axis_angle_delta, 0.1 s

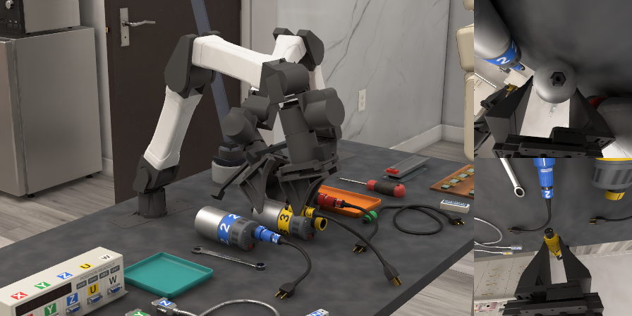R 479 -258 118, 31 6 -95, -21 98 -1, 21. L 303 -164 39, 81 -19 -56, -6 92 -40, 69. Camera 1443 -1304 661, -70 65 -30, 68 74 -1

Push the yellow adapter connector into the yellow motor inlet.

right position: 0.7 3.9 -1.9; rotation: 0.16 0.12 -0.98 5.2; gripper: 1.1
left position: 0.0 -0.1 -0.1; rotation: 0.17 0.62 0.77 0.3
